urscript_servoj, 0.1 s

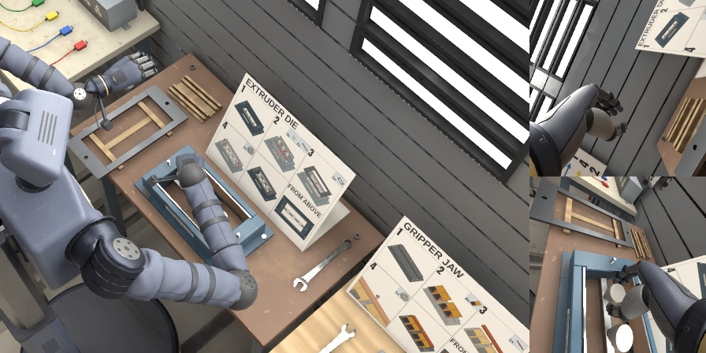R joints 45 28 -74 111 40 -61 18, 423 38 919, 0 -2 -100, 51 86 -1, 41, tips 15 19 125, 24 75 125, 6 75 126, -10 41 59, -22 40 54. L joints 61 78 -102 128 -47 -56 91, 517 318 1052, 79 21 -58, -60 43 -67, 20, tips 15 -29 124, 21 -64 125, 4 -64 125, -12 -65 121, -28 -66 109. Torso joints 799. Base. Camera -118 -780 2677, 36 34 -87, 76 -65 6
servoj([0.7875, 0.4959, -1.2873, 1.9425, 0.7034, -1.0642, 0.3146]) # right
rq_move(146) # right
set_thumb([0.015, 0.019, 0.125]) # right
set_index([0.024, 0.075, 0.125]) # right
set_middle([0.006, 0.075, 0.126]) # right
set_ring([-0.010, 0.041, 0.059]) # right
set_little([-0.022, 0.040, 0.054]) # right
servoj([1.0684, 1.3626, -1.7850, 2.2349, -0.8262, -0.9761, 1.5926]) # left
rq_move(201) # left
set_thumb([0.015, -0.029, 0.124]) # left
set_index([0.021, -0.064, 0.125]) # left
set_middle([0.004, -0.064, 0.125]) # left
set_ring([-0.012, -0.065, 0.121]) # left
set_little([-0.028, -0.066, 0.109]) # left
set_torso([0.799])
set_base([0.000, 0.000, 0.0000])

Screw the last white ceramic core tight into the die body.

servoj([0.9195, 0.5086, -1.3578, 1.8054, 1.1731, -0.9415, -0.2801]) # right
rq_move(145) # right
set_thumb([0.014, 0.019, 0.125]) # right
set_index([0.024, 0.074, 0.125]) # right
set_middle([0.006, 0.074, 0.126]) # right
set_ring([-0.010, 0.041, 0.063]) # right
set_little([-0.022, 0.040, 0.057]) # right
rq_move(202) # left
set_base([0.000, 0.000, -0.0004])
